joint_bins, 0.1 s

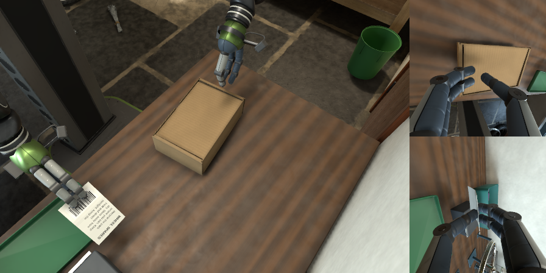R joints 24 -19 109 7 -70 -20, 474 -340 172, 87 -8 -48, 48 -4 88, 0, tips 0 -7 144, 12 7 146, -12 6 146. L joints 3 14 74 58 -89 84, 564 109 151, 7 -31 -95, -1 -95 31, 10, tips 0 14 145, 12 -13 147, -12 -12 146. Torso joints 783. Base. Camera 799 -376 745, -27 44 -86, 85 53 1

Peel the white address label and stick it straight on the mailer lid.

110 128 128 121 129 147 0 128 128 128 128 128 128 128 128 128 128 128 128 128 128 128 21 128 128 128 128 128 128 128 128 128 128 128 128 128
